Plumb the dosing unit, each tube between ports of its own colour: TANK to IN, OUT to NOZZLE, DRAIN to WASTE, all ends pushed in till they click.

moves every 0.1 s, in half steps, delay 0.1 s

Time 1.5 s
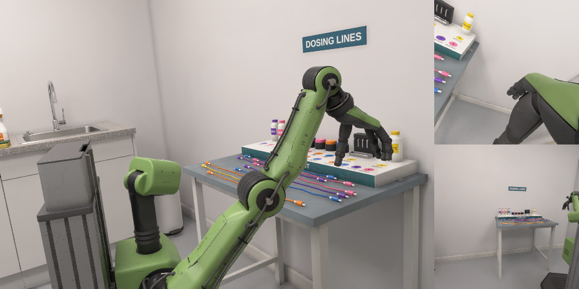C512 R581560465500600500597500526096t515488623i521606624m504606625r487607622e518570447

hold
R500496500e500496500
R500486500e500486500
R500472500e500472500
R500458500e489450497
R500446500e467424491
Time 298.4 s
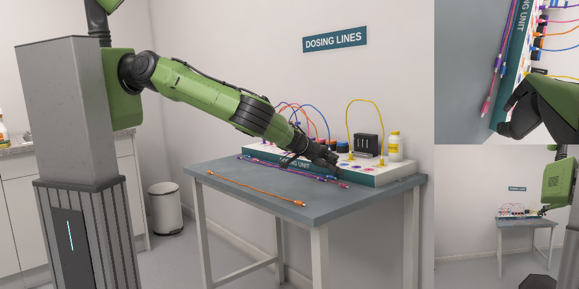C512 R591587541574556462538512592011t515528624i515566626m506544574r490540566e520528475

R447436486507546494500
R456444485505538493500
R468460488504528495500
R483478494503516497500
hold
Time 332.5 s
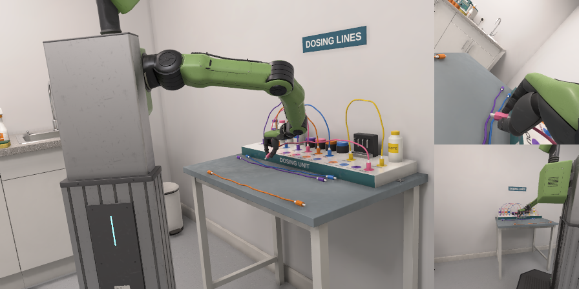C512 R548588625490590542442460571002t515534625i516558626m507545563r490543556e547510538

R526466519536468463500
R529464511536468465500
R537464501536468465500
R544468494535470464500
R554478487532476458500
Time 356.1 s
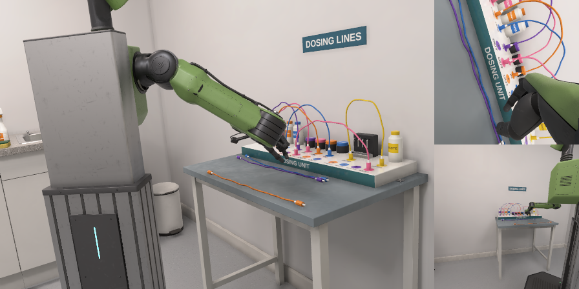C512 R560586582549580465566492574011t515528624i515566626m506543574r490540566e532543508

R611516446482542490500
R607522448485536492500
R593528452488530495500
R559538467494518500500
R524544481499506504500
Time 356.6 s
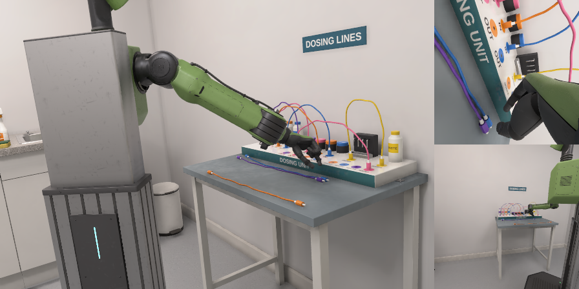C512 R583593570538573443585496552011t515528624i515566626m506543574r490540566e532543512

R504532493502498504500
hold
hold
R499500502
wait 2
R499498502
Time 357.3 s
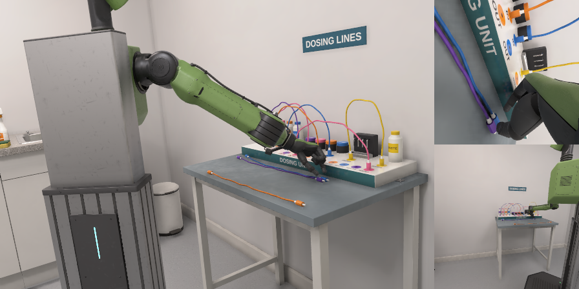C512 R584597569537574444585497553011t515528624i515566626m506543574r490540566e531545512

hold
hold
hold
R479488508500490500500
R457474518500478497500
R425462527500462497500
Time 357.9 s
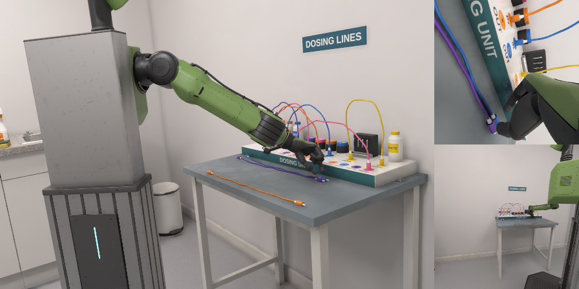C512 R580594571542574447581497559011t515528624i515566626m506543574r490540566e532543510

R407458533500452500500
R402464536502446501500
R409476540505446504500
R416488546508446509500
R421494553511448512500
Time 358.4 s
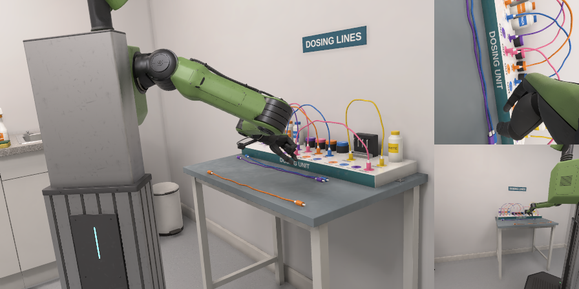C512 R558586581559576473547495588011t515528624i515566626m506543574r490540566e536533503

R420496560514448515500
R416496565517450515500
R405492563520456517500
R396486558522462517500
R391482551524468518500
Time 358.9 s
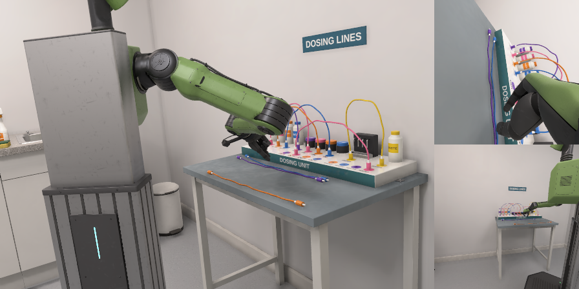C512 R535585598553584508509485598011t515528624i515566626m506543574r490540566e533537501

R390480547525472520500
R394484545528474519500
R401490543530478521500
R422494538527484518500
R445496526519488514500
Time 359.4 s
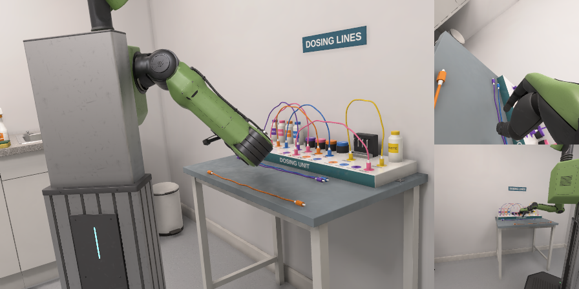C512 R509581610534586538494462592011t515528624i515566626m506543574r490540566e516558500

R471498515512494508500
hold
hold
hold
hold
